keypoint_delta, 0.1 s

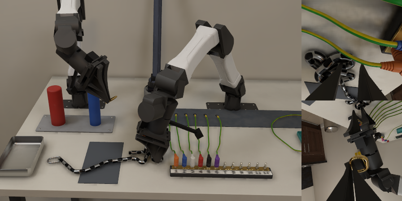R -125 508 938, 76 53 -39, 46 -1 89, 4. L 30 689 904, -35 94 -2, -3 -3 -100, 29. Camera 710, 0 48 88, 100 -1 0

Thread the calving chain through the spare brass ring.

R500500500502500504498500496 L500502500498499493498500502
